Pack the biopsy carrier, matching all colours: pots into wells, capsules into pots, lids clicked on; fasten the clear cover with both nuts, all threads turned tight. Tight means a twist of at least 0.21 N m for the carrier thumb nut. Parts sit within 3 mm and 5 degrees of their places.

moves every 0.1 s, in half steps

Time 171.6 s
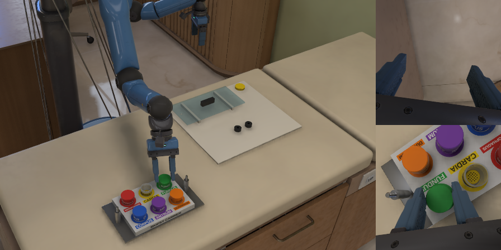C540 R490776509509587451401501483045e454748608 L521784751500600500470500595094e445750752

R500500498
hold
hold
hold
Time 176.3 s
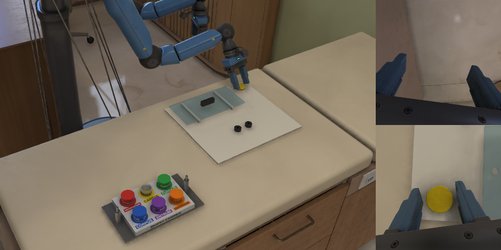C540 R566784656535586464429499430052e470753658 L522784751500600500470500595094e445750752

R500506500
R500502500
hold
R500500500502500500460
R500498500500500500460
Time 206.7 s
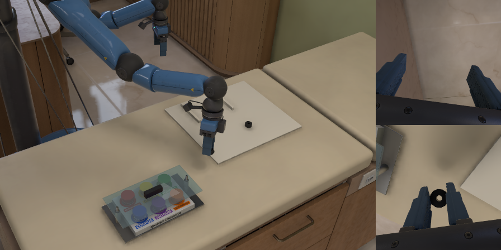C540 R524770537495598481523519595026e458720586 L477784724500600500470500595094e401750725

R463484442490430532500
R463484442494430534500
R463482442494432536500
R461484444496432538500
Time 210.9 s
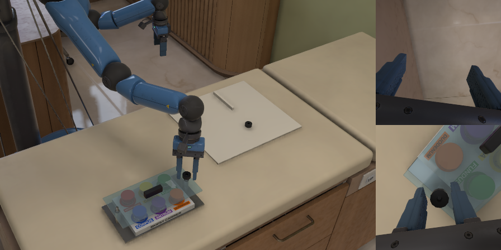C540 R508771508499597474400499501038e448723575 L477784724500600500470500595094e401750725

R502502504526442502500
R500502508524444504500
R500502510520450506500
R498500508518458508500
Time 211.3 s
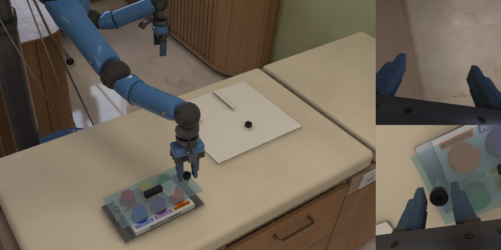C540 R508772510503600493408500460038e448716569 L477784724500600500470500595094e401750725

R498500506512470506500
R498500504508480504500
hold
R500498500500498500500
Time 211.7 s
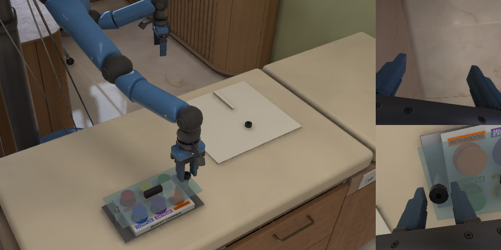C540 R508772511500600500416500446038e450709566 L477784724500600500470500595094e401750725

hold
hold
R500500500500500500497
R500502500
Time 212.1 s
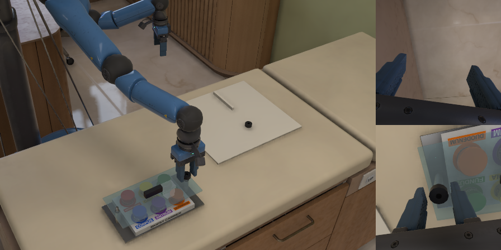C540 R508772511500600500416500445038e450710566 L477784724500600500470500595094e401750725

hold
R500500500500500500479
hold
hold
hold
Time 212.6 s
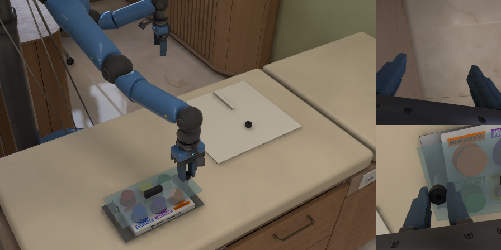C540 R507772510500600500416500445027e450709566 L477784724500600500470500595094e401750725

R500500500500508500500
R500500500500546500500
R500500500500588500500
R500500500500606500500
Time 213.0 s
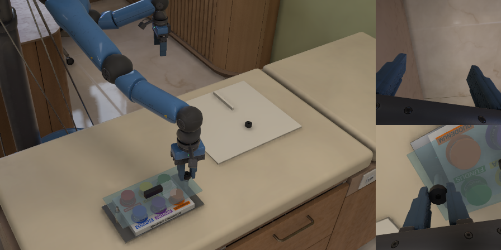C540 R508772510500600500403500478027e450709566 L477784724500600500470500595094e401750725

R500500500500608500500
R500500500500610500500
R500500500500610500500
R500500500500610500500
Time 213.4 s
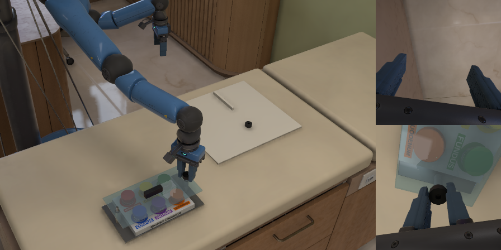C540 R508772510500600500418500558027e450709566 L477784724500600500470500595094e401750725

R500500500500608500500
R500500500500608500500
R500500500500610500500
R500500500500610500500
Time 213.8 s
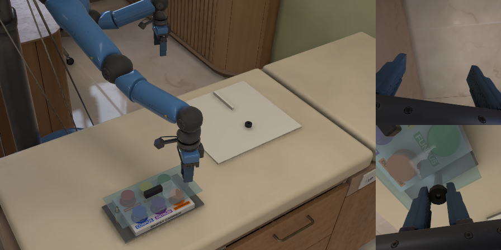C540 R508772510500600500489500599027e450709566 L477784724500600500470500595094e401750725

R500500500500608500500
R500500500500608500500
R500500502500610500500
R500500502500610500500
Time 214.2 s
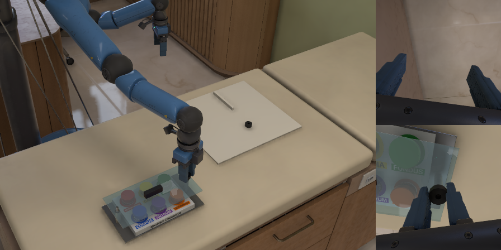C540 R508772510500600500566500575027e450709566 L477784724500600500470500595094e401750725

R500500502500608500500
R500500500500608500500
R500500500500610500500
R500500500500610500500
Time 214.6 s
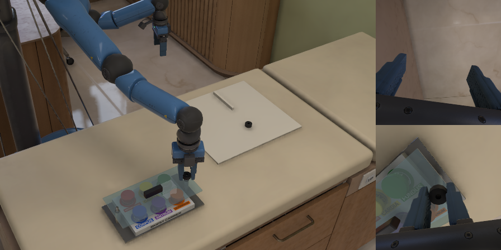C540 R508772510500600500600500500027e450709566 L477784724500600500470500595094e401750725

R500500502500610500500
R500500502500608500500
R500500502500608500500
R500500502500610500500
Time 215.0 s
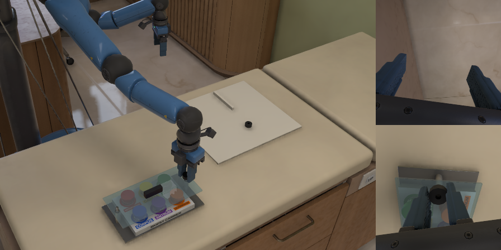C540 R507772510500600500575500433027e450709566 L477784724500600500470500595094e401750725

R500500500500610500500
R500500500500608500500
R500500500500608500500
R500500502500610500500
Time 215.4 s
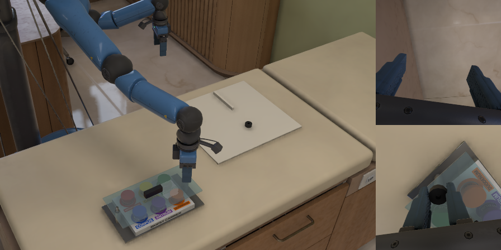C540 R507772510500600500490500401027e450709566 L477784724500600500470500595094e401750725

R500500502500602500500
R500500500500562500500
R500500500500522500500
hold
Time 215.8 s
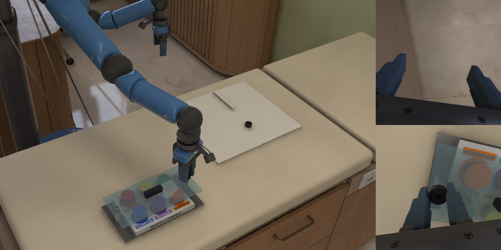C540 R507773510500600500444500417027e450709566 L477784724500600500470500595094e401750725

hold
R500500500500500500510
R500500500500500500508
hold
hold
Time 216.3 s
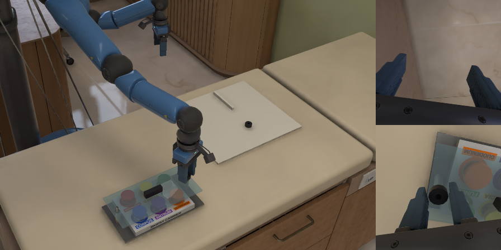C540 R508773510500600500444500417035e450709566 L477784724500600500470500595094e401750725

R500498500500492500500
R500498500500450500500
R500498500500406500500
R500500500500386500500
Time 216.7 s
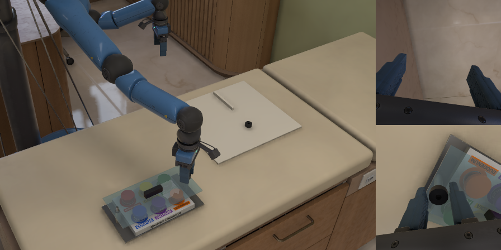C540 R508772510500600500478500402035e450709566 L477784724500600500470500595094e401750725

R500500500500384500500
R500498500500384500500
R498498502500384500500
R498500502500384500500
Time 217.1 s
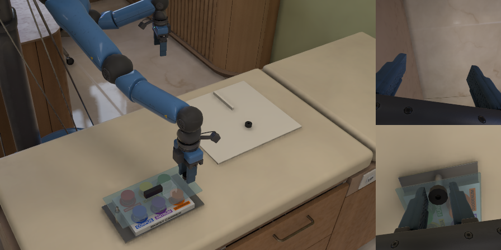C540 R508772511500600500563500422035e450710566 L477784724500600500470500595094e401750725

R500500500500384500500
R500498500500384500500
R500498500500382500500
R500500500500382500500
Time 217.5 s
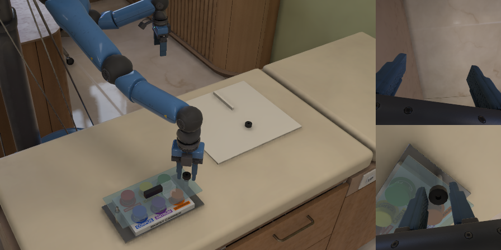C540 R508772511500600500599500489035e450710566 L477784724500600500470500595094e401750725

R500500500500384500500
R498498500500384500500
R498498500500384500500
R500500500500384500500
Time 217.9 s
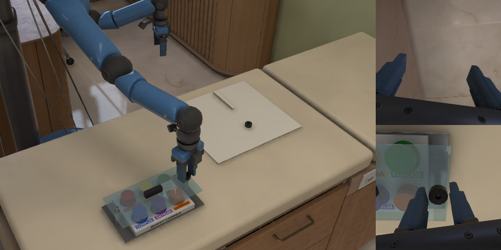C540 R507772511500600500562500579035e450710566 L477784724500600500470500595094e401750725

R500500500500384500500
R500498500500382500500
R500498500500382500500
R500498500498384500500
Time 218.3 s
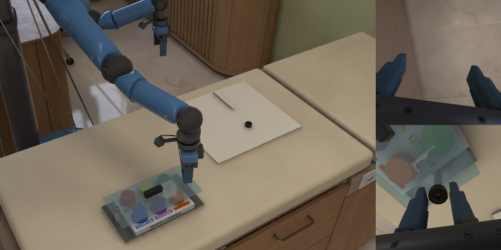C540 R508772510500600500477500597035e450709566 L477784724500600500470500595094e401750725

R500500500498384500500
R500500500500384500500
R500498500500392500482
R498498500500432500500
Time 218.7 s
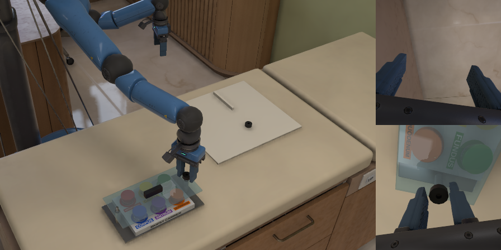C540 R508772510500600500411500545035e450709566 L477784724500600500470500595094e401750725

hold
hold
hold
hold
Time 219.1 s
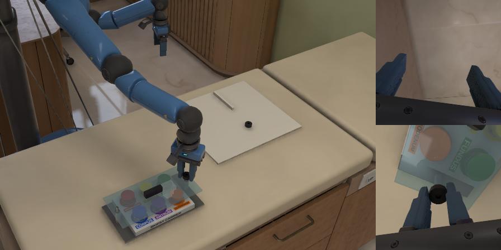C540 R508772510500600500407500536027e450709566 L477784724500600500470500595094e401750725

R500500500500508500500
R500500500500550500500
R500500500500594500500
R500500500500612500500
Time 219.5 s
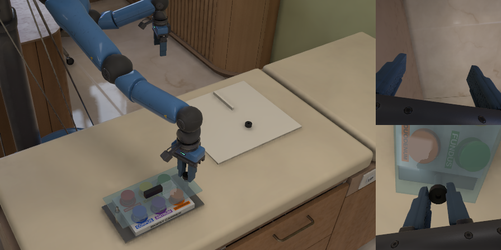C540 R508772510500600500426500568027e450709566 L477784724500600500470500595094e401750725

R500500500500616500500
R500500500500616500500
R500500500500616500500
R500500500500616500500
